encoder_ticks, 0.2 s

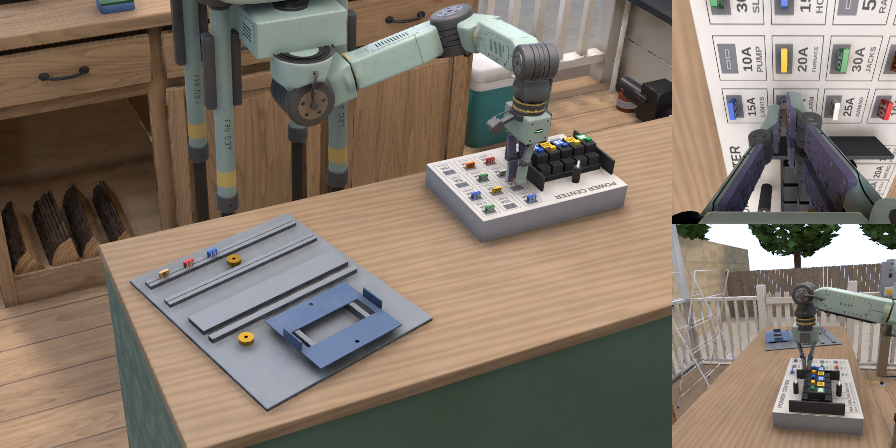R joints -91 105 75 99 73 102 78, 603 309 947, 0 0 -100, -100 0 0, 4. Torso joints 588. Base. Camera 2031 -745 2005, -75 34 -56, 41 91 2
1014,3239,2900,3169,2874,3212,2941,4,588,0,0,2048

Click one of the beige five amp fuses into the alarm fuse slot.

1013,3237,2903,3174,2877,3208,2937,0,588,0,0,2048
